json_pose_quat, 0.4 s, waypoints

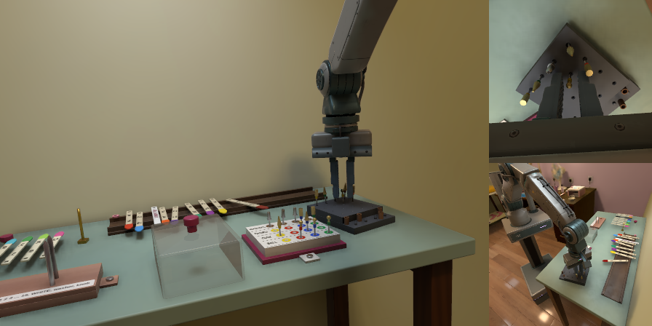R 685 98 49, 0 0 -100, -15 -99 0, 15. Camera -25 176 232, 97 16 -16, 15 -99 -8
{"arm": {"position": [0.685, 0.098, 0.049], "rotation": [0.000, -0.997, 0.073, 0.001], "gripper": 0.015}}

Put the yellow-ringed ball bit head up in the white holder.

{"arm": {"position": [0.685, 0.098, 0.050], "rotation": [0.001, -0.997, 0.073, 0.000], "gripper": 0.000}}
